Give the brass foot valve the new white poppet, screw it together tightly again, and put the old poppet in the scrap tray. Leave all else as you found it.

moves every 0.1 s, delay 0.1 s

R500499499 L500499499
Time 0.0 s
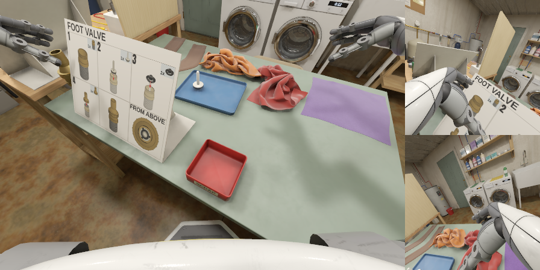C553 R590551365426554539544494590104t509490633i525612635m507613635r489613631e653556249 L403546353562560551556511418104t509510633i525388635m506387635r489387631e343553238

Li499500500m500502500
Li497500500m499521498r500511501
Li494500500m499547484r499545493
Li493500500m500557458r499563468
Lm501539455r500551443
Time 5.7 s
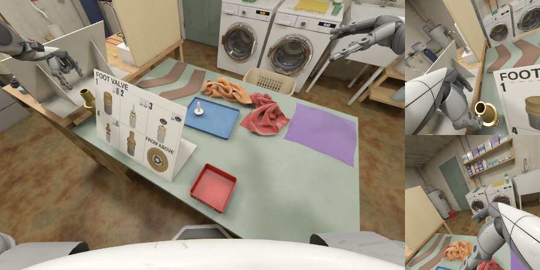C553 R590551365426554539544494590104t509490633i526612635m507613635r489544571e653555249 L376591382506600500503500400044t512490634i516408635m506453580r489456571e351558274

Le502500504
hold
hold
hold
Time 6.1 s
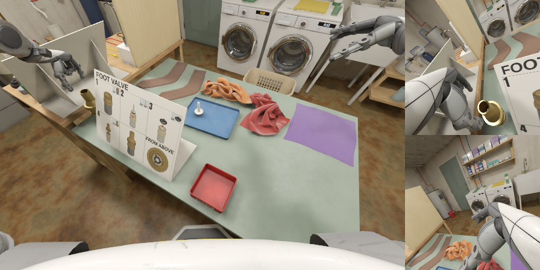C553 R590551365426554539544494590104t509490633i526612635m507613635r489544571e653555249 L374594384500600500500500400045t512491634i516408635m506453580r489456571e352557277

hold
hold
L500498499
hold
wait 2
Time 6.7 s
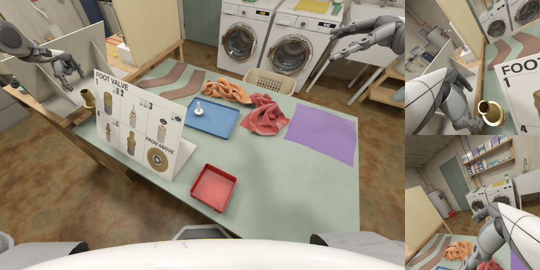C553 R590551365426554539544494590104t509490633i526612635m507613635r489544571e653556249 L374594384500600500500500400045t512491634i516408635m506453580r489456571e352557277

L502507497t500496500i500504500
L504514496t501495500i500505500
L503518497i500505500
L501518498t500497500i500505500
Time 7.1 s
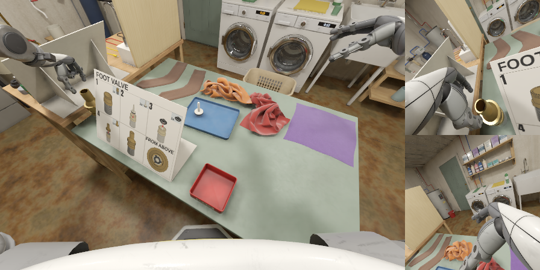C553 R590551365426554539544494590104t509490633i526612635m507613635r489544571e653555249 L375599383500600500500500400038t512487634i516412635m506453580r489456571e352559276

L500518499t500498500i500505500
L500518498t500498500i500505500
L500517499i500505500
L500516499t500498500i500505500
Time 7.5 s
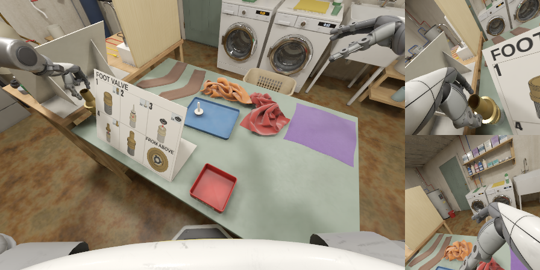C553 R590551365426554539544494590104t509490633i526612635m507613635r489544571e653555249 L375607383500600500500500400033t513485634i516418635m506453580r489456571e352563275

L500510499t500497500i500505500
Lt501496500i500505500
Lt501496500i500505500
Lt501496500i500505500
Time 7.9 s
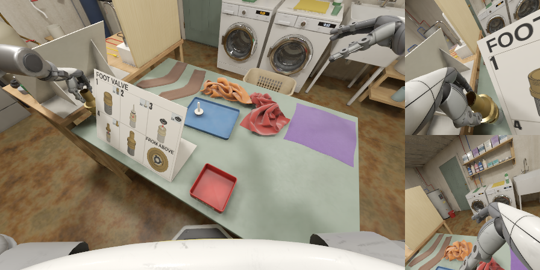C553 R590551365426554539544494590104t509490633i526612635m507613635r489544571e653555249 L375610383500600500500500400027t513481634i516423636m506453580r489456571e352564275

Lt501496500i500505500
Lt501496500i500501500
Lt501496500
Lt501496500
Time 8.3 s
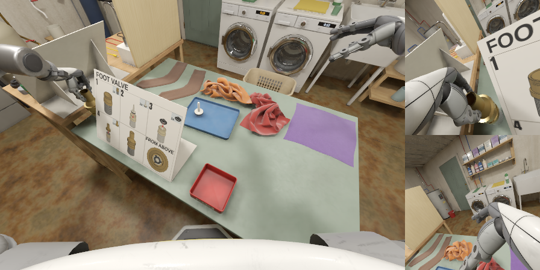C553 R590551365426554539544494590104t509490633i526612635m507613635r489544571e653555249 L375610383500600500500500400021t514476634i517425636m506453580r489456571e352564275

Lt501496500
Lt501485496i502518495m500500499r500500499
Lt503471491i505532488m500500496r500500497
Lt503468489i505534486r500500497
L501497499t503467489i503534486m500500497r500500497
L501492498t503469489i501532487m500500497r500500497
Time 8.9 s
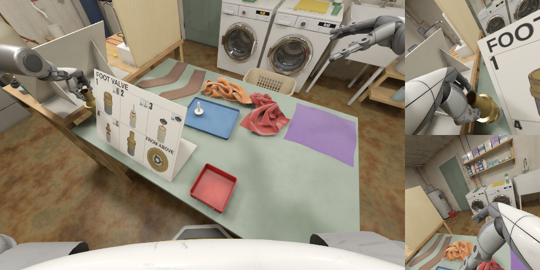C553 R590551365426554539544494590104t509490633i526612635m507613635r489544571e653555249 L375610383500600500500500400016t515473634i521428635m506453576r489456568e352564275

L500485498t502476493i499524491m500500497r500500497
L500475499t503471490i502528489m500500497r500500497
L501466499t504466488i506532487m500500497r500499497
L502457500t505462485i507536484m500500497r500499497
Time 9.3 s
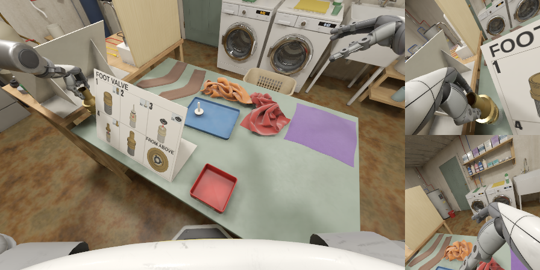C553 R590551364426554539544494590104t509490633i526612635m507613635r489544571e654555248 L376604383500600500500500400017t515474634i517428635m507453572r489456564e352560275

L504455505t506458482i507540480m500500497r500499497
L510462517t506455480i509543478m500499498r500499498
L517473530t506456480m500499498
L522482540t506456480i509543477m500499499r500499499
